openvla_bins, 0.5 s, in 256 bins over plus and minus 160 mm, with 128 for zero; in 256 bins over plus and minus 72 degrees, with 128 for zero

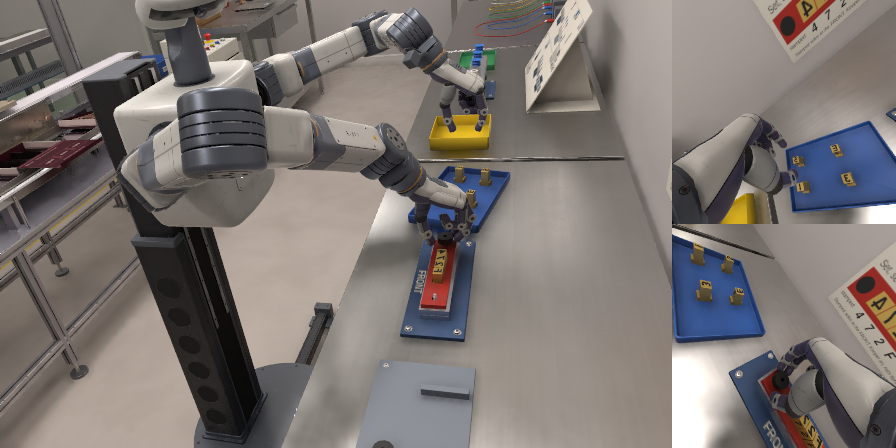R 195 21 1010, 15 86 48, 96 -24 12, 32, tips 15 23 124, 24 70 125, 6 71 125, -10 40 66, -22 39 60. L 269 -205 1162, 14 85 51, -95 -2 31, 22, tips 15 -21 124, 15 -73 125, 6 -43 74, -10 -40 66, -21 -39 60. Base. Camera 612, -14 -85 -51

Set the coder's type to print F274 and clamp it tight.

129 127 128 119 81 101 88 128 128 128 128 128 128 128 128 128 128 128 128 128 128 128 128 128 128 128 128 128 58 128 128 128 128 128 128 128 128 128 128 128 128 128 128 128 128 128 128
